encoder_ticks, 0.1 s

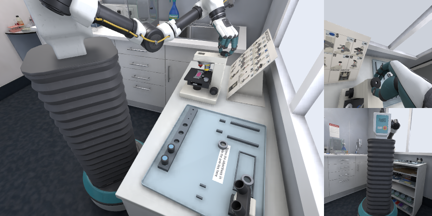R joints 51 -10 60 -45 -104 74, 600 -239 1078, 0 1 -100, 16 -99 -1, 25, tips 14 26 125, 24 66 125, 6 67 125, -10 41 57, -22 41 52. Torso joints 448. Base. Camera 39 -802 1382, 30 70 -65, 91 -41 -3
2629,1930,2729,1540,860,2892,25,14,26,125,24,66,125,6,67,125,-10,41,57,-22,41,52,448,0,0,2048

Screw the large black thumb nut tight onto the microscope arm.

2636,1932,2717,1535,847,2917,11,16,46,119,22,58,122,6,57,121,-10,42,56,-21,41,52,448,0,0,2048
